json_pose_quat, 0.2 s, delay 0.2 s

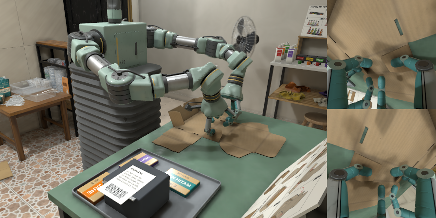R 598 -38 27, 0 42 -91, 1 91 42, 45, tips 0 -31 133, 26 15 133, -27 15 133. L 597 33 27, -1 -41 -91, 1 91 -41, 45, tips 0 31 133, 26 -15 133, -26 -15 132. Base. Camera 958 -859 454, -56 74 -38, 80 60 1
{"right": {"position": [0.598, -0.038, 0.027], "rotation": [0.001, 0.004, 0.977, 0.212], "gripper": 0.045, "thumb": [0.000, -0.031, 0.133], "index": [0.026, 0.015, 0.133], "middle": [-0.027, 0.015, 0.133]}, "left": {"position": [0.597, 0.033, 0.027], "rotation": [0.002, -0.007, -0.977, 0.212], "gripper": 0.045, "thumb": [0.000, 0.031, 0.133], "index": [0.026, -0.015, 0.133], "middle": [-0.026, -0.015, 0.132]}, "base": [0.000, 0.000, 0.000]}

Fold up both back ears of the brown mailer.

{"right": {"position": [0.598, -0.085, 0.053], "rotation": [0.002, 0.005, 0.986, 0.166], "gripper": 0.046}, "left": {"position": [0.597, 0.080, 0.053], "rotation": [0.002, -0.006, -0.986, 0.165], "gripper": 0.046, "index": [0.027, -0.015, 0.133], "middle": [-0.027, -0.015, 0.133]}}
